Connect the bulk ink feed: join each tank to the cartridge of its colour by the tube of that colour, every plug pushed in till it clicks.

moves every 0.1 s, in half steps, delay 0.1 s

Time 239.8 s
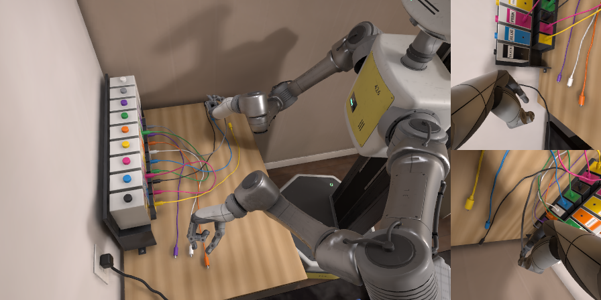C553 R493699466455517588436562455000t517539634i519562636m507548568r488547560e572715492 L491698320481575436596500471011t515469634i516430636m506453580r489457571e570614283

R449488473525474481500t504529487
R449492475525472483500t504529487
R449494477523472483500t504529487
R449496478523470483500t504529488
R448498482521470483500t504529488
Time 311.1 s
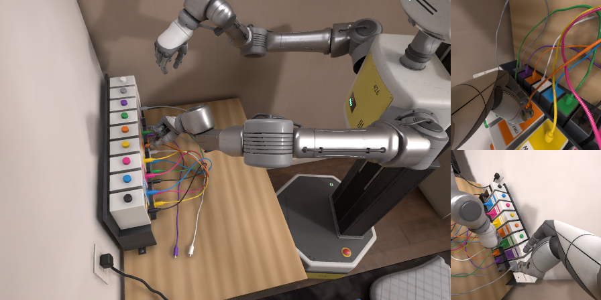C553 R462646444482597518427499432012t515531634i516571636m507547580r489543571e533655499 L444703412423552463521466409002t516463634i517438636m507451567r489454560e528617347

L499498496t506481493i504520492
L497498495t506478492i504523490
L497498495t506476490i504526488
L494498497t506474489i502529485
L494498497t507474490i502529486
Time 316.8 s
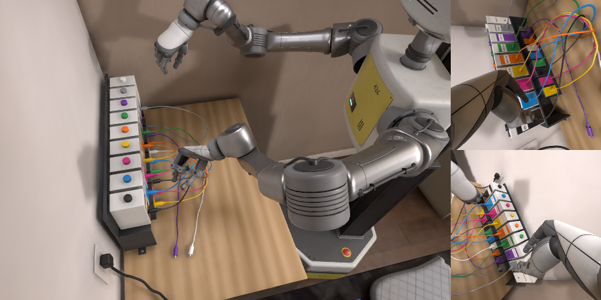C553 R462646444482597518427499432012t515531634i516571636m507547580r489543571e533655499 L473691364453562437574488434012t515469634i516429635m507453580r489457571e543607312

L530520403512462502500e529516456
L527534409512462502500e524526459
L522552414514464504500e517538466
L516568428512464504500
L512584445512466502500
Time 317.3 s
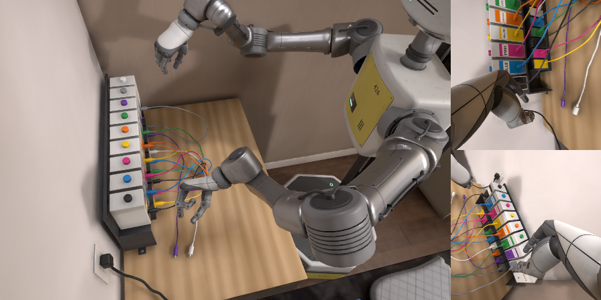C553 R462646444482597518427499432012t515531634i516571636m507547580r489543571e533655499 L480701341473569433591497460012t515469634i516429635m507453580r489457571e551612300

L507590465510470501500
L503584478508476501500e478558513
L502564486506484501500e482542514
L503530494
hold
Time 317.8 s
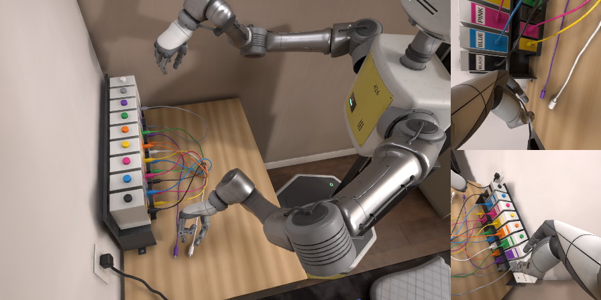C553 R462646444482597518427499432012t515531634i516571636m507547580r489543571e533655499 L482721333487574434598499480012t515469634i516429635m507453580r489457571e548626300

L502496502500500502500
hold
hold
hold
hold
L504496503
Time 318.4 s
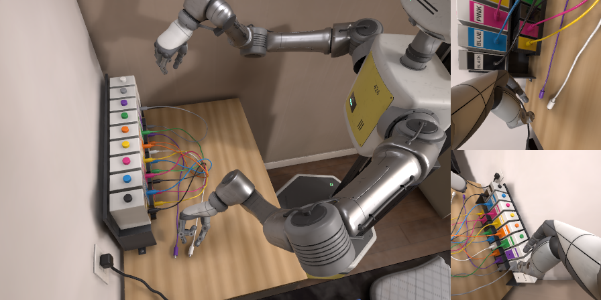C553 R462646444482597518427499432012t515531634i516571636m507547580r489543571e533655499 L482721333487574434598500481012t515469634i516429635m507453580r489457571e548627300

hold
L502496502
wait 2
L501526504486500502500
L503554508473500506500
L503572510465500507500
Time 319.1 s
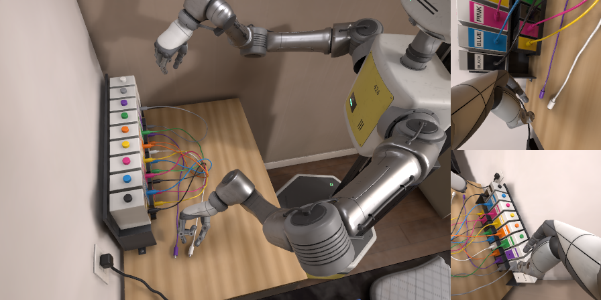C553 R462646444482597518427499432012t515531634i516571636m507547580r489543571e533655499 L482723333487572432598500481012t515469634i516429635m507453580r489457571e546628302

L501568508467500507500e466592556
L501556506477500505500e483578536
L504542503490500503500e493554521
L504520501e496524512
hold
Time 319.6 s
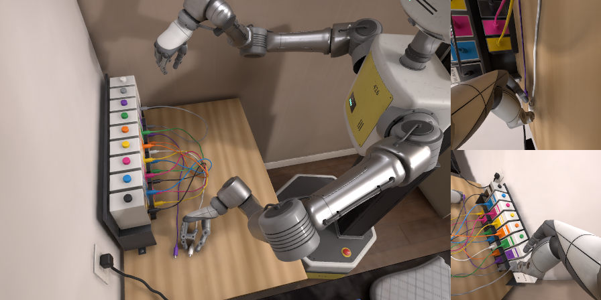C553 R462646444482597518427499432012t515531634i516571636m507547580r489543571e533655499 L482738334484555418598500481012t515469634i516429635m507453580r489457571e540646312

L502500500i500501500
hold
Lt500499500i500502500
Lt501496500i501505500
L502500500
Lt501496500i501506500
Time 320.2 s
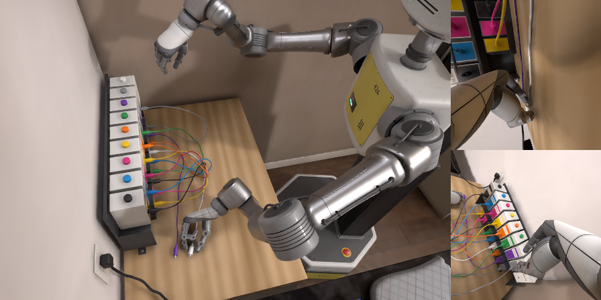C553 R462646444482597518427499432012t515531634i516571636m507547580r489543571e533655499 L482739334484554418598500481010t516468634i516430636m507453580r489457571e540647313

Lt501497500i501507499
Lt501497500i501508499
Lt501496500i501508499
hold
Lt500499500i501504499
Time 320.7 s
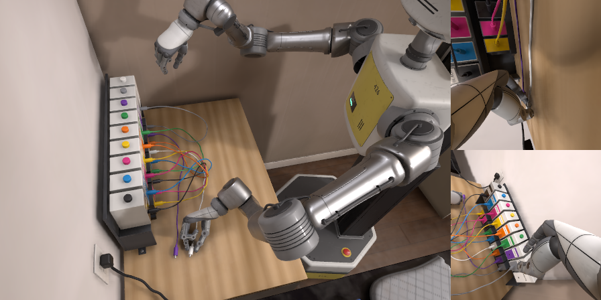C553 R462646444482597518427499432012t515531634i516571636m507547580r489543571e533655499 L482739334483554418598500481003t516464634i517436636m507453580r489457571e539647313

L506488501t501489496i502513495m500500498r500500498
L512472504t502479492i504523490m500500496r500500497
L522454513t502476490i504524489r500500497
L534444527t502484494i503515494m500500497r500500497
L548438545500506500500t501487495i502513495m500500497r500500497e496466501
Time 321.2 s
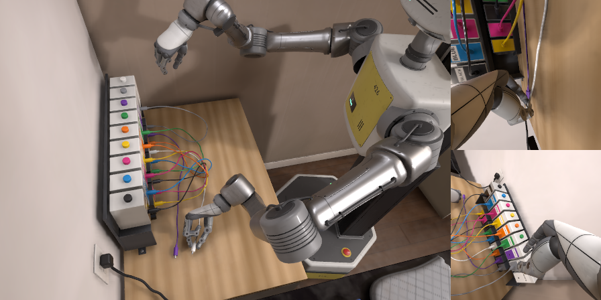C553 R462646444482597518427499432012t515531634i516571636m507547580r489543571e533655499 L485733335484555418598500480000t517462634i520438636m507453576r489457568e540644311

L561438557498510500500t501484495i499516494m500500497r500500497e493466507
L567440566498514500500t502481493i502519492m500500497r500499497e490476515
L570442573500516500500t502478492i503522491m500500497r500499497e487482520
L567446580500518500500t503475490i504524489m500500497r500499497
L560450587500518502500t503473489i504526488m500500497r500499497
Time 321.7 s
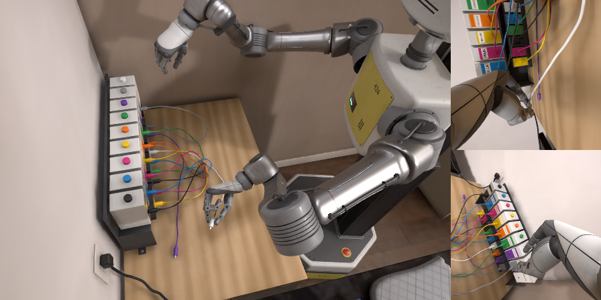C553 R462646444482597518427499432012t515531634i516571636m507547580r489543571e533655499 L500718351474555421595501469001t516462634i517439635m507453572r489456563e539637312

L551456596500518502500t504473489i505526488m500500497e470498556
L542462603500520500500t504473489m500499498r500499499
L533466608500522500500t503473489m500499498r500499499
L527472609500522500500t504473489e468502580
L521478610500522502500t503480493i504519492r500499499e469504589
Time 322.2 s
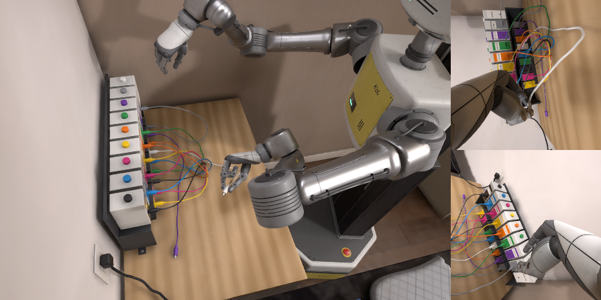C553 R462646444482597518427499432012t515531634i516571636m507547580r489543571e533655498 L510708376460555427588502453001t516462634i517439635m507452568r489454560e532636325

L514480611500522502500t502483494i503517494e475500587
L508484610502524500500t502488496i501512496e480498584
L502482611502524500500t502487496i500514495e485494579
L496488611502524500500t502484495i502517494e487494575
Re500500498 L484484609502524502500t503481493i504520492e492484568
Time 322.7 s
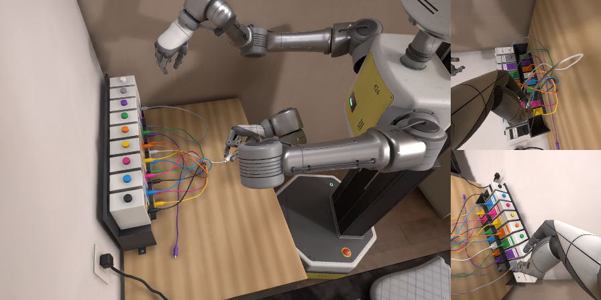C553 R462646444482597518427499432012t515531634i516571636m507547580r489543571e533655499 L511704405446555437577502436001t516462634i517438636m507452567r489453560e526637347

L475486605502526502500t503478492i504522491e493482560
L467484602504526501500t504475490i504524489e497478550
L460486597504524501500t504473489i504527487e500478542
L452486596504524501500t504473489e499478536
L444488593502526502500t504473489e501486533
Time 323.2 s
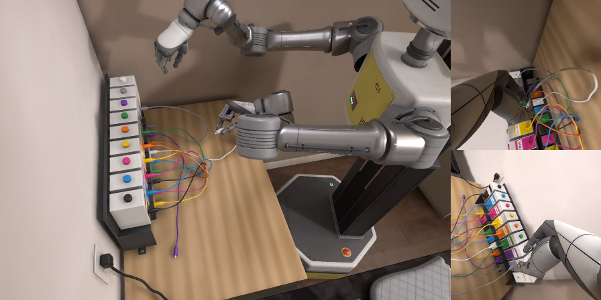C553 R462646444482597518427499432012t515531634i516571636m507547580r489543571e534654499 L503701432433555450562504422001t516462634i517439635m507452567r489453560e525631364

L435482588502526502500t504473489i505526488e502484527
L432486581504524501500t504473489e503492523
L426486578504524501500t504473489e503492523
L421486576504524501500t504473489e503494523
L419488571504524503500t504473489
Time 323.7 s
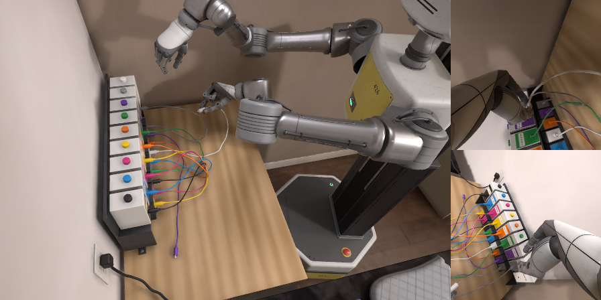C553 R462646444482597518427499432012t515531634i516571636m507547580r489543571e533655498 L485698455424555464545505411001t516462634i517439636m507452567r489453560e526628373

L415490569504522503500t504473489
L412492564502522500500t504473489
L407496559502520500500e504526531
L404500551502520500500e505532535
L399510530504516503500e506548529
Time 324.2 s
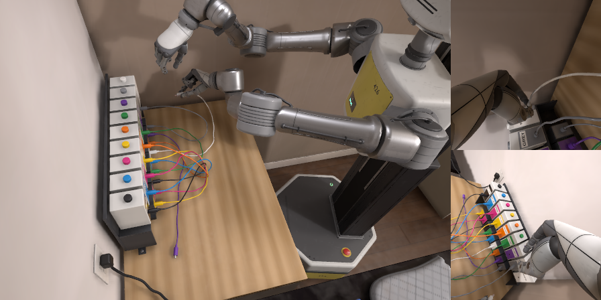C553 R462646444482597518427499432012t515531634i516571636m507547580r489543571e533655498 L465696472420555477531505405001t517462634i517439636m507452567r489453560e527631381

L396520507504512503500e507562523
L401526488
L408526477
L425520475
L440510479
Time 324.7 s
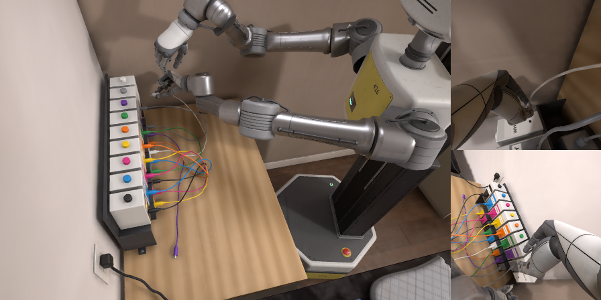C553 R462646444482597518427499432012t515531634i516571636m507547580r489543571e533655498 L438702475418555484523507403001t517462634i517439636m507452567r489453560e529643388

L468502485
hold
L501496494500500500500t504476491i504523490
Lt503484494i502515494
Lt503488496i501512496
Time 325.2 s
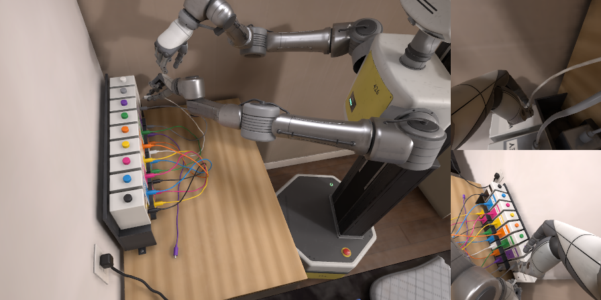C553 R462646444482597518427499432012t515531634i516571636m507547580r489543571e533655498 L432703473418555484523507403001t517462634i518438636m507452567r489453560e531649391

Lt503488496
L499496494t503488496
L495494491
L495496493500500502500
L495496493
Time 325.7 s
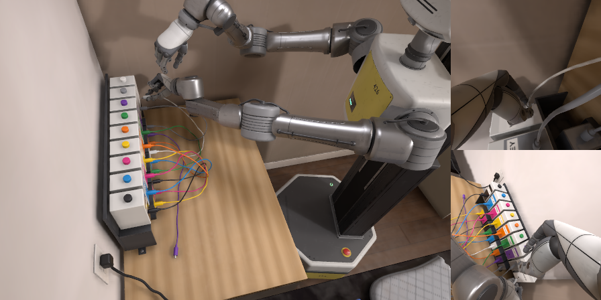C553 R462646444482597518427499432012t515531634i516571636m507547580r489543571e533655498 L431703473418555485523507403001t517462634i517437636m507452567r489453560e531649391

L495496495
L493496493
L493498493
L493496489
L493496489t503486496i503516494r500500501
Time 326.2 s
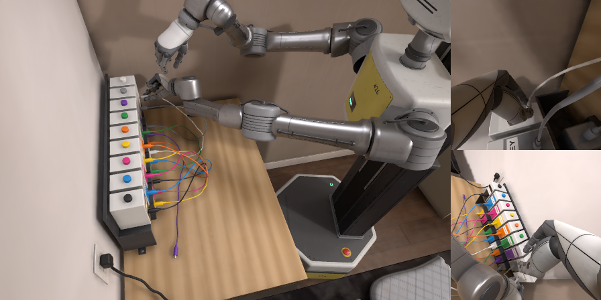C553 R462646444482597518427499432012t515531634i516571636m507547580r489543571e533655498 L429703473417554485522507403001t517462634i517437636m507452567r489453560e532650393

Lt503483494i503519492
Lt504480493i504521491
Lt504477491i504523490
Lt505472488i506528487
Lt506467484i504533482
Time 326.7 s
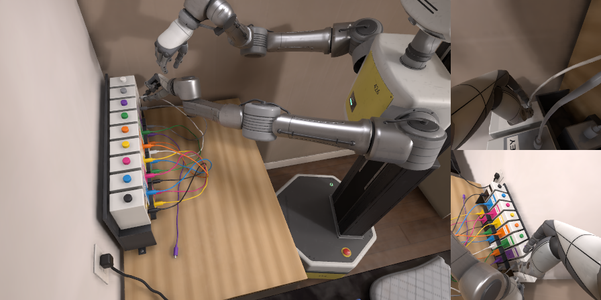C553 R462646444482597518427499432012t515531634i516571636m507547580r489543571e533655498 L428702472417554485523507403000t517462633i522438636m507452567r489453560e532650393

Lt506467484i504534481
Lt506467484i507533482
Lt506467484
L497498490
L494496487
L490496484
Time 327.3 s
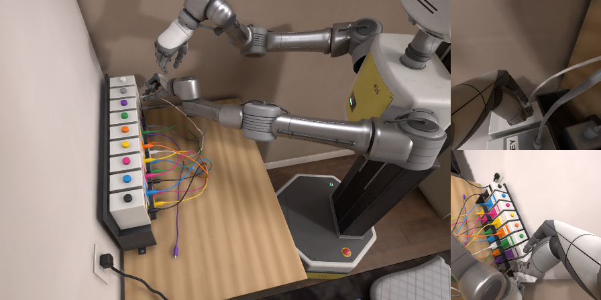C553 R462646444482597518427499432012t515531634i516571636m507547580r489543571e533655498 L428702472417554485522507403000t517461633i517438635m507452567r489453560e532651393

L486496482
L484496482
L483496479
Lt505468485i507534482
Lt504468485
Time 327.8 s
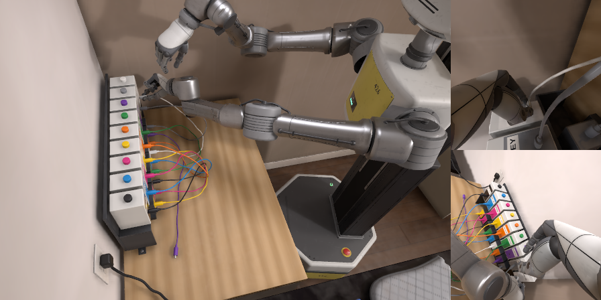C553 R462645445482597518427499432012t515531634i516571636m507547580r489543571e533655498 L428702472417554485522507403000t517461633i517438635m507452567r489453560e532651393

Lt504468485
Lt504468485
Lt504468485i507535481
L496496487t504468485
L501498490t504468485
L505498493t504468485
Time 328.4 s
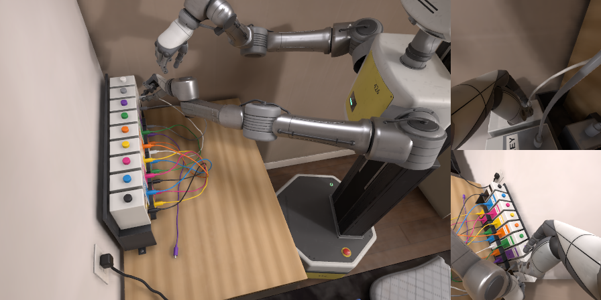C553 R462646444482597518427499432012t515531634i516571636m507547580r489543571e533655498 L427702472417554485522507403000t517461633i517438635m507452567r489453560e532651393

L509498495t504468485
L511498495t504468485
Lt504468484
Lt504468484
Lt504468484
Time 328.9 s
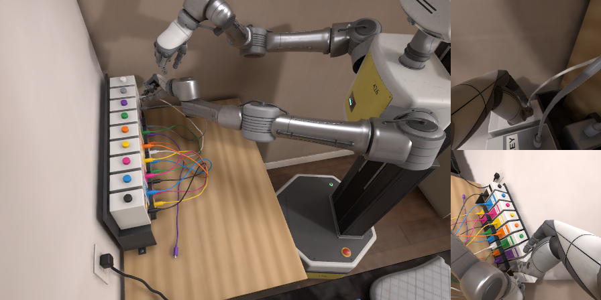C553 R462646444482597518427499432012t515531634i516571636m507547580r489543571e533655498 L427702472417554485522507403000t517461633i517438635m507452567r489453560e532651393

Lt503473488i505529486
R503494494502500500500 L507498495t501489497i502512496
R503492490 Lt500501500i499500500
L505498495i499500500
L505498495i500500499
L514490498t500501499i500500499
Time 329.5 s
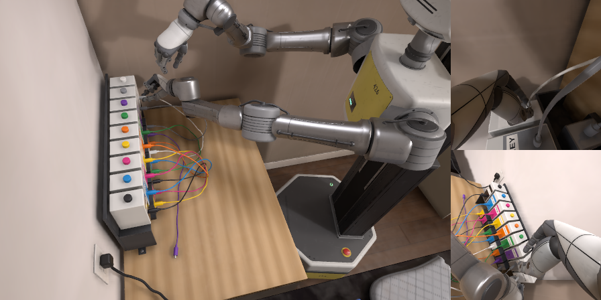C553 R462645443482596519427500432012t515531634i516571636m507547580r489543571e533654498 L427702471417554485523507403003t516463634i517435636m507452567r489453560e532651393

L526478500t500502499i500499499
R503498496 L543466496t499506500i499495499m500500502r500501503e482446467
L556458490t499505501i499495500m500503505r500502506
L562460462500494498500m500501507r500503507
L562466432503488496500m500500504r500502506
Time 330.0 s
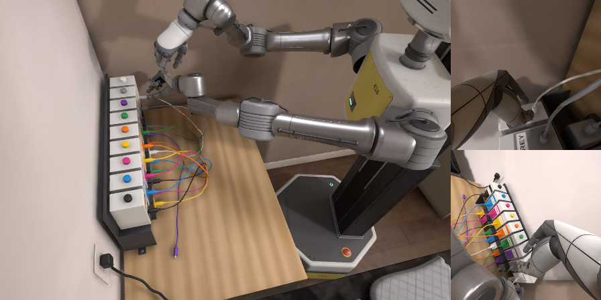C553 R462645443482597519427500432012t515531634i516571636m507547580r489543571e533654498 L435697471417553485523507403009t516467633i516431635m507453570r489454564e528641385

L555476409503482496500m500500503r500501504
L549482400503478496500m500500502r500500503e493454420
L543490395503476494500m500500502e498458429
L540492393503472494500m500500502
L538494390503470494500t500501500m500500502
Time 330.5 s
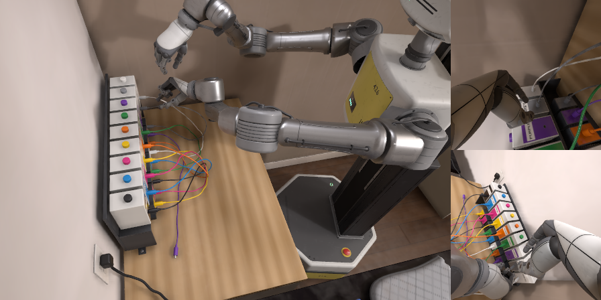C553 R462645443482597519427500432012t515531634i516571636m507547580r489543571e533654498 L448691450421556474537509407011t515468634i516430635m507454575r489456571e525627364

L538494390503470494500m500500502e505482436
L536496392503468492500m500500502e508478441
L534496392503466494500m500500502e510480443
L532498391503466494500m499500502e512486443
L532498389503466494500m499499502e512492441
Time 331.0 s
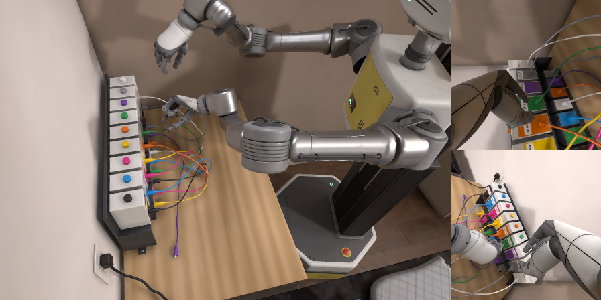C553 R462645443482596519427500432012t515531634i516571636m507547580r489543571e533654498 L458690422433561458559510420011t515469634i516430635m507454578r489456571e527621346

L532500389503466492500e514494443
L532502389503464492500m500499501e516494448
L530502389503464492500e520492444
L528504389503466494500e520498448
L528504389503466494500e522500447
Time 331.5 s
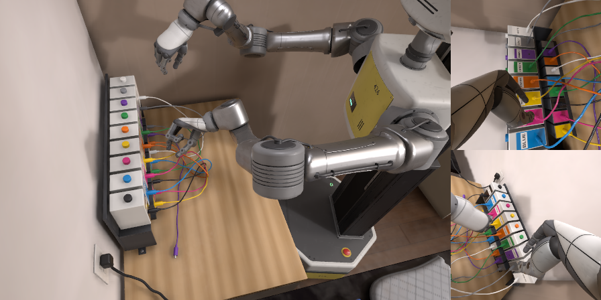C553 R462645443482596519427500432012t515531634i516571636m507547580r489543571e533654498 L466691394451566443580509441012t515469634i516430635m507453580r489456571e532618330

L528508389503466494500e524498447
L528514389503466492500e525502449
L526516389503466492500e528504447
L524520390503468494500e527510449
L522528392503468494500e527514451
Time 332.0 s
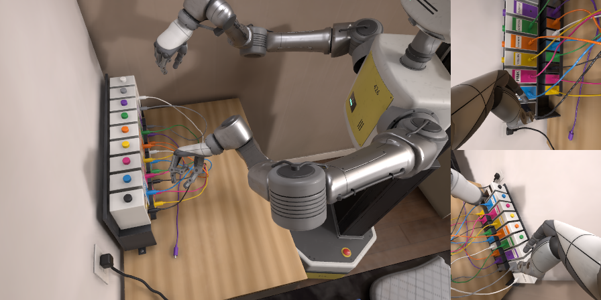C553 R462645443482596519427500432012t515531634i516571636m507547580r489543571e533654498 L473694365472571435594506466012t515469634i516430635m507453580r489456571e539617315

L514544399503470494500e522522461
L507560408503472494500e514532472
L499576425503474496500e502544488
L492586440503476496500e492556501
L490584458503480496500e486558512
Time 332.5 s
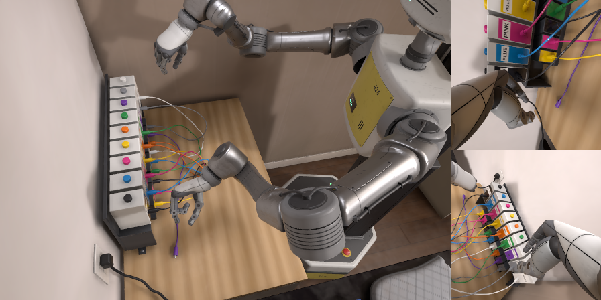C553 R462645443482596519427500432012t515531634i516571636m507547580r489543571e533654498 L477707340493574433600502491012t515469634i516430635m507453580r489456571e544623305

L490570470500484498500e486550514
L494542483500492500500e490532513
hold
L502498500
hold
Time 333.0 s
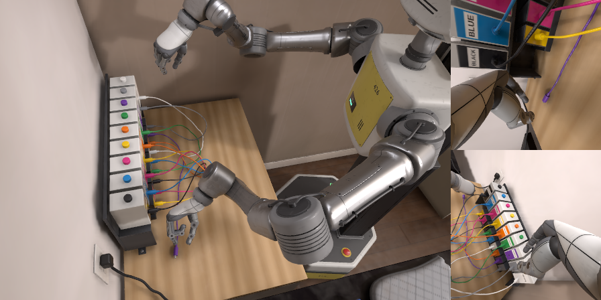C553 R462645443482596519427500432012t515531634i516571636m507547580r489543571e533654498 L475722333502574433600500503012t515469634i516430635m507453580r489456571e542632307

L500500502498500500500
L490522503488500500500
L481546505474502500500
L477564507466504499500
L479566505464504499500e465570576
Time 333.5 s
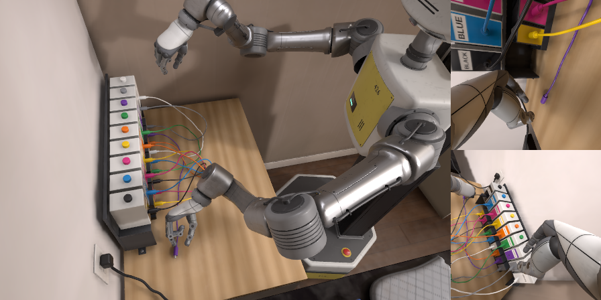C553 R462645443482596519427500432012t515531634i516571636m507547580r489543571e533654498 L473726333502569427600500503012t515469634i516430635m507453580r489456571e539637312

L486558502474504500500e475558563
L492544503
L498522502
hold
hold
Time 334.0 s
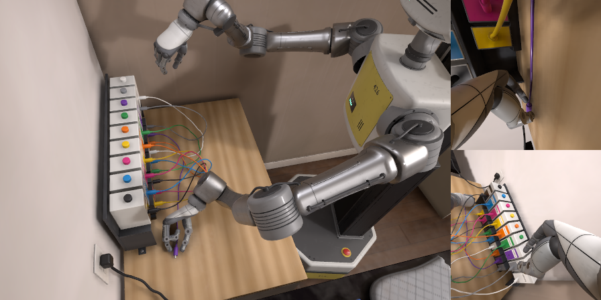C553 R462645443482596519427500432012t515531634i516571636m507547580r489543571e533654498 L469738333501554416600500501012t515469634i516430635m507453580r489456571e534649324

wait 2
L502500500i500501500
Lt500497500i500504500
L502502500
Lt501497501i501505500
Lt501497501i501506500
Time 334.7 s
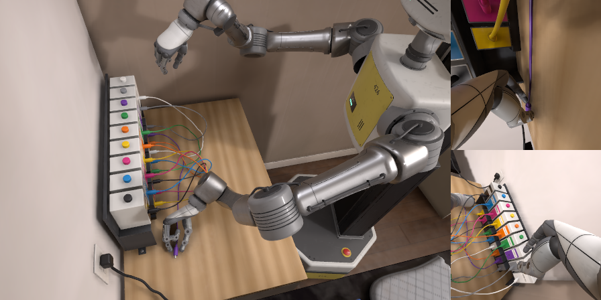C553 R462645443482596519427500432012t515531634i516571636m507547580r489543571e533654498 L469739333500555416600500500009t516467634i516431636m507453580r489456571e534649324

Lt501496500i501507499
Lt501494499i501508499
L504500499t501493499i501508499
L506488501
L512472504t500499500i501504499
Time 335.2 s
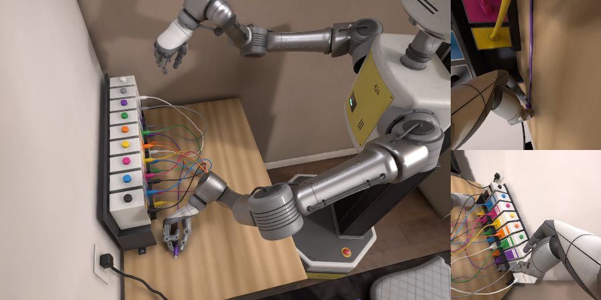C553 R462645443482596519427500432012t515531634i516571636m507547580r489543571e533654498 L469739333500555416600500500002t516463634i517436636m507453580r489456571e534649324

L527456512t501490497i502512496m500500498r500500499
L545450525t502483494i503517493m500500496r500500497
L563450539498506500500t501485495i502515495e499468496
L577452552498512498500t502483494i503517494m500500497r500500497e498470498
L587454557496518497500t502480493i504520492m500500497r500500497e501474494
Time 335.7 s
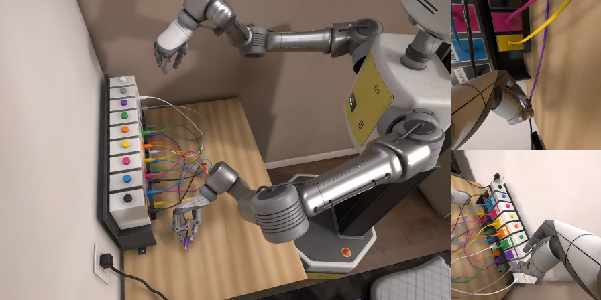C553 R462645443482596519427500432012t515531634i516571636m507547580r489543571e533654498 L479729339497555416600500497001t516463634i517438636m507453577r489456568e535642320

L592456560496520497500t502478491i504523490m500500497r500500497e501478496
L592458562496522497500t503475490i504525488m500500497r500500497e497484504
L590458563498522498500t503473488i501528486m500500497r500499497e492486515
Re500500498 L587460569496524497500t503473489m500500497r500499497e488490525
L584462577497526495500t503473488i505527487m500500497r500499497e483496536
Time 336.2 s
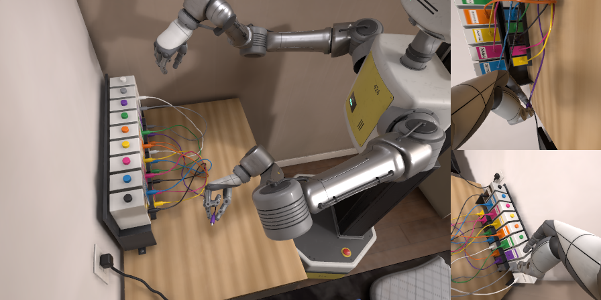C553 R462645443482596519427500432012t515531634i516571636m507547580r489543571e533654498 L501718354482554418597499478000t517462634i518438636m507453572r489456563e535636319

L575462583497526495500t503473489m500500497r500499498e477500551
L566464590496526497500t504473489m500499498e475504563
L555466599496528497500t503473489m500499498r500498499e470496581
L544470603496528497500t504473489e470480597
L529474607496528497500t504473489e474474599
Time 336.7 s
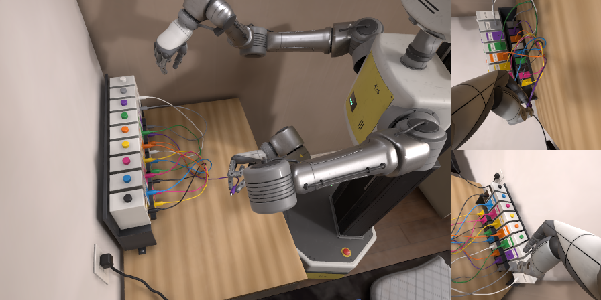C553 R462645443482596519427500432012t515531634i516571636m507547580r489543571e533654497 L516710374465553422590496457001t517462634i518438636m507452568r489454561e530635332

L517476609499530496500t504473489e484478587
L501480609499530496500t503480493i503520492e489478575
L487478605498530498500t503484494i502517493e493470566
L471480601498530498500t503481493i502520492e497466552
L456480597498530498500t504478492i502523490e500462540
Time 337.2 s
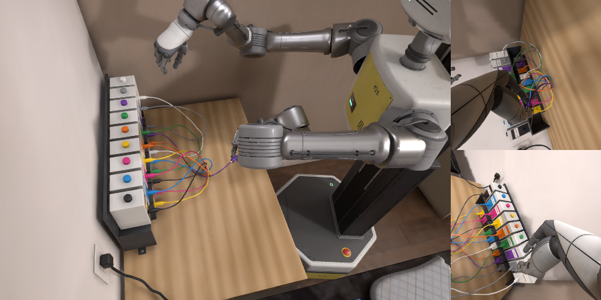C553 R462645443482596519427500432012t515531634i516571636m507547580r489543571e533654497 L517704404446552434574492433001t517462634i519438636m507452567r489453560e525629355

L443480589501530496500t504475490i503525488e503458523
L434480583501530496500t504473489i504527487
L425480574500530498500
L417482569500530498500t505473488
L410482562500530498500t505473488e503476492
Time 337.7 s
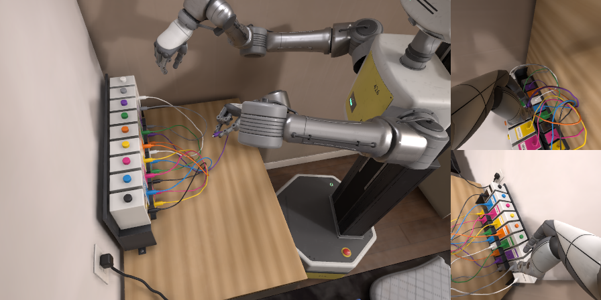C553 R462645443482596519427500432012t515531634i516571636m507547580r489543571e533654497 L500699427432552448555489417001t516462634i518439636m507452567r489453560e526620362

L409484558500528498500e503482496
L406486553500528498500e501494494
L402488551500526498500e500500500
L397492544500526498500
L396496536502524498500
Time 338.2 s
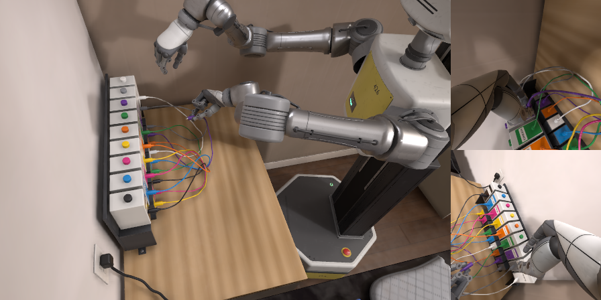C553 R462645443482596519427500432012t515531634i516571636m507547580r489543571e533654497 L478697441424553462537486408001t517462634i518438636m507452567r489453560e527616364

L393508517502520498500
L393518499502514500500e494544499
L399526484500508500500
L410524477
L424518477502502500500
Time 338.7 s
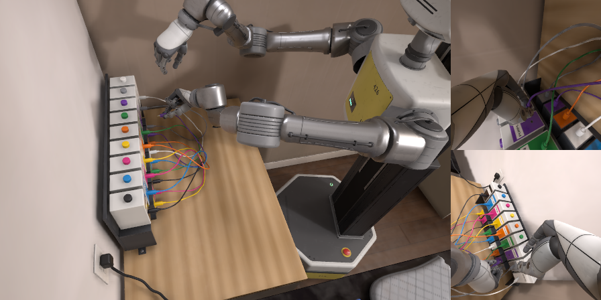C553 R462645443482596519427500432012t515531634i516571636m507547580r489543571e533654497 L449701446420554472523485404001t517462634i518438636m507452567r489453560e526623365

L440508479
L466502485
hold
Lt505476491i504524489
L502498498t504485495i502516494
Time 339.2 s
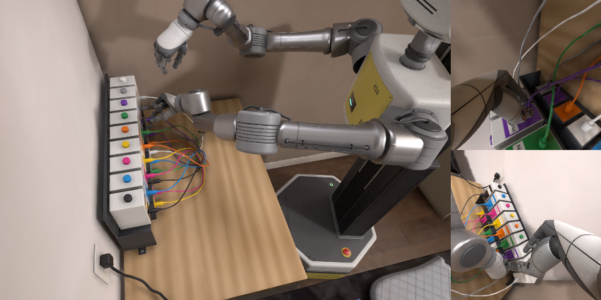C553 R462645443482596519427500432012t515531634i516571636m507547580r489543571e533654497 L439703443420554473523486404001t517462634i518438636m507452567r489453560e525629365

L500500498t504488497i502512496
L494500497t504487496i502512496
L488498496t504487496
L487496494t504487496
L489496494t504487496
